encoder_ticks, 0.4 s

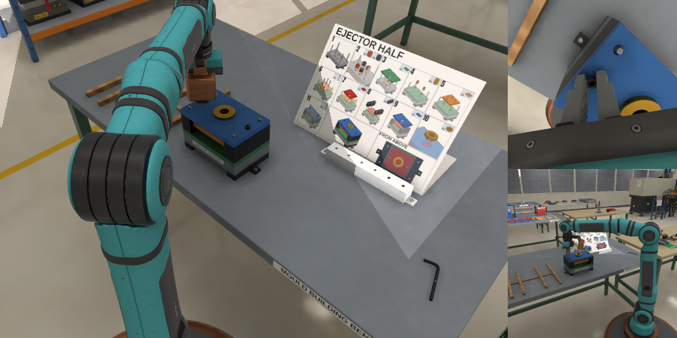R joints -55 0 96 0 84 168, 406 487 144, 0 0 -100, 92 -39 0, 12. Base. Camera 25 -404 793, 38 62 -69, 86 -51 1
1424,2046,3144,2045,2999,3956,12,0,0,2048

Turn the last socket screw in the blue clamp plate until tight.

1424,2046,3145,2046,2999,3414,27,0,0,2048
